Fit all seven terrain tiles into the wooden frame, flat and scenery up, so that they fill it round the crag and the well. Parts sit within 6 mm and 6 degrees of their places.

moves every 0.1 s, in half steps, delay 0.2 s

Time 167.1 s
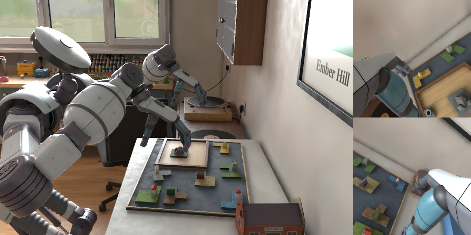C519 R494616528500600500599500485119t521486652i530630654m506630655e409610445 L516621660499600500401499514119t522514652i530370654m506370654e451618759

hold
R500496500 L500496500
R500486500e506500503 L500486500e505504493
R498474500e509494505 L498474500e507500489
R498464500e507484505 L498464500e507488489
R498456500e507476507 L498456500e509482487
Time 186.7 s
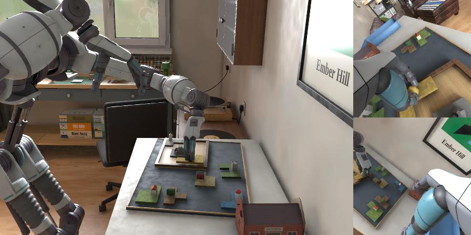C519 R458566518500600500599500510119t521486652i530630654m506630655e363563438 L518665610500600499512501599013t522458652i534424654m509424653e463604729

L502506500
L502508498
L504508496
L504508496
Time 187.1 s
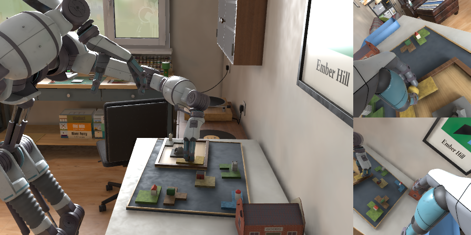C519 R458566518500600500599500510119t521486652i530630654m506630655e363563438 L518667610500600499512501599013t521458652i534424654m509424654e463605728

hold
L500502498
hold
L500500500
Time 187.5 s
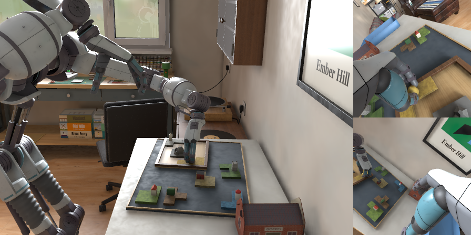C519 R458566518500600500599500510119t521486652i530630654m506630655e363563438 L519668609500600499512501599013t522458652i534424654m509424653e463605728

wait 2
Lt501491497i499505498m500504498
L500498500t499500500i500501500m500501500
Lt500501500i500499500m500499500
hold
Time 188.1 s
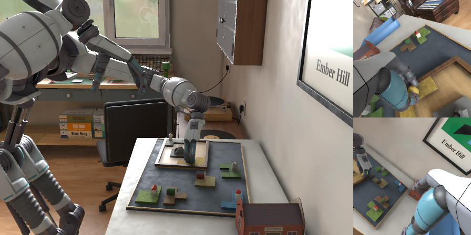C519 R458566518500600500599500510119t521486652i530630654m506630655e363563438 L519668609500600499512501599015t522459652i534424654m509424653e463605728

L500498500t500500499i500499500m500499500
L500494500t500501500i500499500m500499500
L500478498t500504500i500495500m500494500
L501458494t500509501i499491500m500490500
L509434467m500493500e526474479
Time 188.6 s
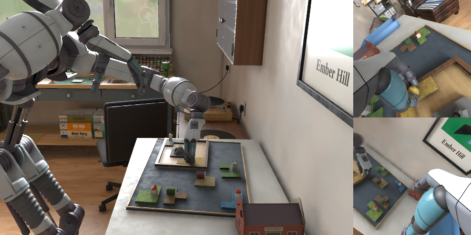C519 R458566518500600500599500510119t521486652i530630654m506630655e363563438 L518667609500600499512501599019t522461652i535422654m509422654e464604728

L518426436i499496501e543470451
L526448399i500499500e556482416
L532482378502498502500e558498394
L530516380m500500501e549512391
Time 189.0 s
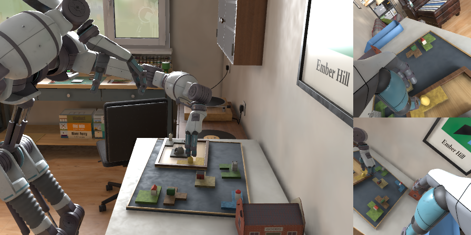C519 R458566519500600500599500510119t521486652i530630654m506630655e363563438 L521653600500600499512501599035t522470653i533413655m509414654e471599718

L526532401e533516408
L514538442
L506532479
L502522500
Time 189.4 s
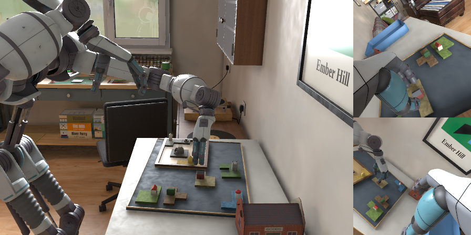C519 R459566518500600500599500510119t521486652i530630654m506630655e364563438 L527657577498600501512500599036t522470653i534414654m509414655e479602699

L498508502500500498500
hold
L500500498
hold
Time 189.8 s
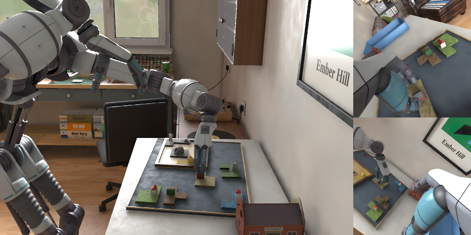C519 R458566519500600500599500510119t521486652i530630654m506630655e363563438 L527660576499600501511499599036t522470653i534414654m509414655e479603699

hold
L500514502t500497500i500502500m500504499
L500530500t500494500i500506500m500508499
L500540500t500491500i500509500m500510500
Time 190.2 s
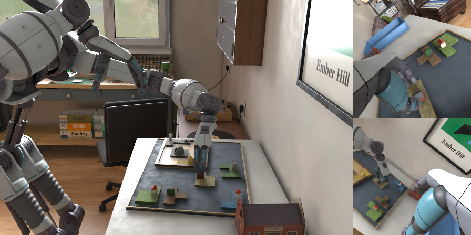C519 R458566518500600500599500510119t521486652i530630654m506630655e363563438 L527660576500600501512499599036t522470653i534414654m509414655e479604698

L502538500t500491500i500510500m500504500
L500532500t500497500i500504500m500504500
L500520500t500502500i500499500m500501500
L500510500t501492498i499502499m499505499
